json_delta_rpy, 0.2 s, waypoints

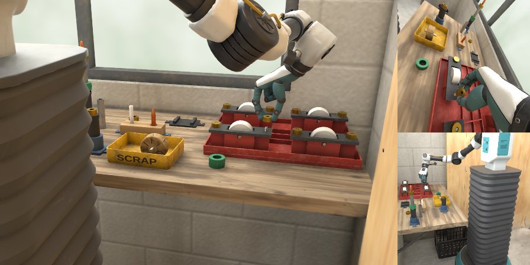R 444 -492 110, 0 0 -100, 50 86 0, 18, tips 15 29 124, 24 61 126, 6 62 125, -10 42 56, -22 41 51. Base. Camera -547 -434 406, 93 12 -34, 13 -99 1

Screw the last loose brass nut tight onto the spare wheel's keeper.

{"arm": {"position": {"x": 0.1, "y": 0.6, "z": -12.2}, "grip": 0.04, "thumb": {"thumb_x": 2.0, "thumb_y": 15.8, "thumb_z": -4.0}, "index": {"index_x": -1.8, "index_y": -8.9, "index_z": -3.1}, "middle": {"middle_x": -0.2, "middle_y": -5.9, "middle_z": -2.2}, "ring": {"ring_x": 0.7, "ring_y": -0.6, "ring_z": 0.3}, "little": {"little_x": 0.2, "little_y": 0.7, "little_z": -0.7}}, "base": {"forward": -0.3, "left": 0.0, "turn_left": -0.1}}
